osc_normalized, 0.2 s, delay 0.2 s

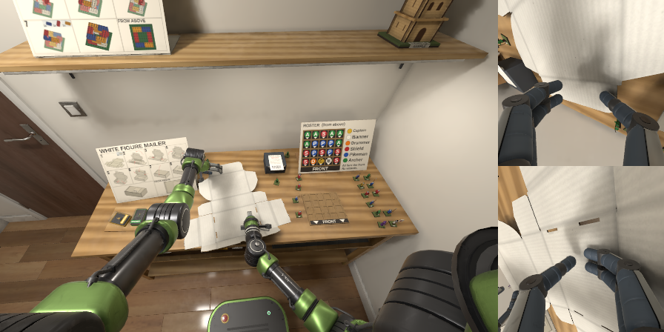R 485 -48 23, 53 0 -85, -85 -1 -53, 12, tips 0 -16 146, 12 13 146, -12 13 146. L 771 117 79, 29 -52 -80, 22 85 -47, 55, tips 0 37 146, 12 -35 147, -12 -35 147. Base. Head -5 50. Camera 109 -8 894, 64 -6 -76, -10 -100 0

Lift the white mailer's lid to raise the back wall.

[0.000, 0.000, 0.000, 0.000, 0.000, 0.000, 0.54, 0.000, 0.000, 0.000, 0.000, 0.000, 0.000, 0.000, 0.006, -0.001, -0.001, 0.004, -0.008, 0.000, 0.000, 0.000, 0.13, 0.000, 0.000, 0.000, 0.000, 0.000, 0.000, 0.000, 0.000, 0.000, 0.000, 0.000, 0.000, 0.000, 0.000]
